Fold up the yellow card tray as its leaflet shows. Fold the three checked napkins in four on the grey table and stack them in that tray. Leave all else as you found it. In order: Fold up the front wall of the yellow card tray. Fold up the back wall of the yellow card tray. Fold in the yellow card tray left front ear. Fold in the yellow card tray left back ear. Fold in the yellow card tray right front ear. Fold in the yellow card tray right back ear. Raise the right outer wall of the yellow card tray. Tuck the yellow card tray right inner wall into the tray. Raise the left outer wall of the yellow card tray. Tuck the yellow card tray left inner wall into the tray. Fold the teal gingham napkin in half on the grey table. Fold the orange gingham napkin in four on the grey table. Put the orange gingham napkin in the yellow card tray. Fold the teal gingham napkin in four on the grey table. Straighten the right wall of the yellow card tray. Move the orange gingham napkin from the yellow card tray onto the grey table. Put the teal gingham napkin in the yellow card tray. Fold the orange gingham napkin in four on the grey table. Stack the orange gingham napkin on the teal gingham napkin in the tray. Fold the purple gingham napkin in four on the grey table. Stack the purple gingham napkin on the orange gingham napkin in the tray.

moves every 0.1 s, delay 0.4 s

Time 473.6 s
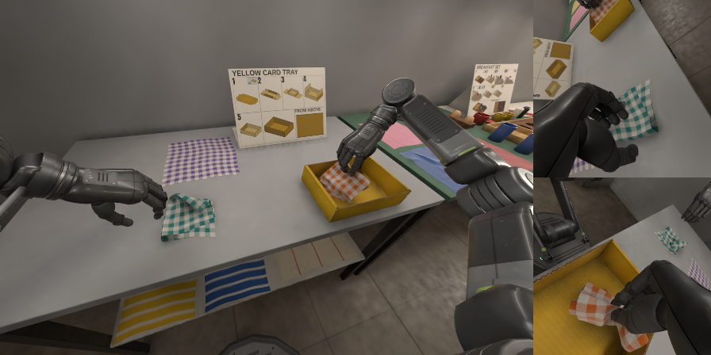C543 R564585349500600500419500442000t514538625i522551626m501552626r488547621l472549609e604556297 L432582302494599512411500454038t515480624i521427625m504427625r487426622l472424609e364547229 E482534

R504503500500503500500
R504502499500503500500
R504502499500503500500
R504503499500502500500
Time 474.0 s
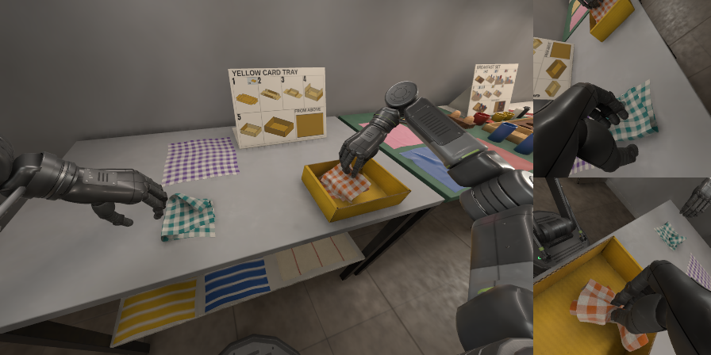C543 R565587349500600500416500445000t514538625i522551626m501552626r488547621l472549609e605556296 L432582302494599512411500454038t515480624i521427625m504427625r487426622l472424609e364547229 E482534

R504503500501503500500
R504503500501503500500
R504502499500503500500
R504503499500502500500
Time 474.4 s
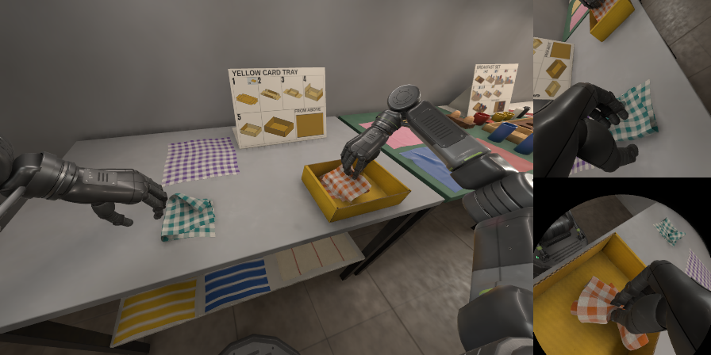C543 R567588349500600500414500448000t514538625i522551626m501552626r488547621l472549609e606557295 L432582302494599512411500454038t515480624i521427625m504427625r487426622l472424609e364547229 E482534

R505503499500503500500
R505503499500503500500
R504502499500503500500
R503502500500502500500
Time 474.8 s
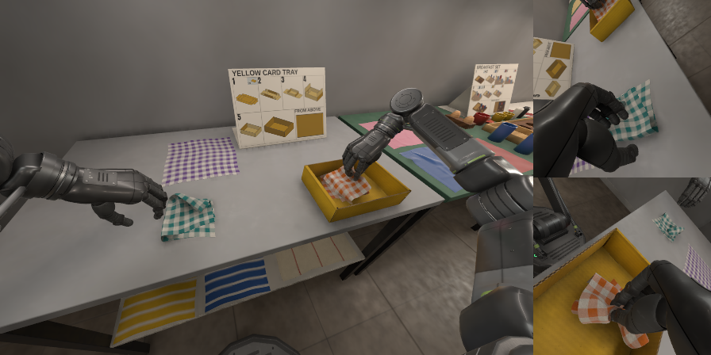C543 R569590350500600500412500452000t514538625i522551626m501552626r488547621l472549609e608557293 L432582302494599512411500454038t515480624i521427625m504427625r487426622l472424609e364547229 E482534

R504503500500503500500
R504503499500503500500
R504503499500503500500
R504503499500502501500
